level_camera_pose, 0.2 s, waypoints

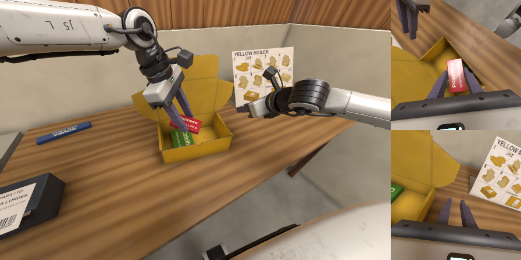R 200 302 462, -19 62 76, 91 -18 38, 28. L -29 272 336, 32 94 11, -25 20 -95, 50. Base. Head -19 43. Camera 429, 0 68 73, 100 0 0
R550575365481562576591482538028 L493568334532594511475520405050 B500500500 E500500

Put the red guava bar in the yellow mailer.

L493568334532594512474520406047
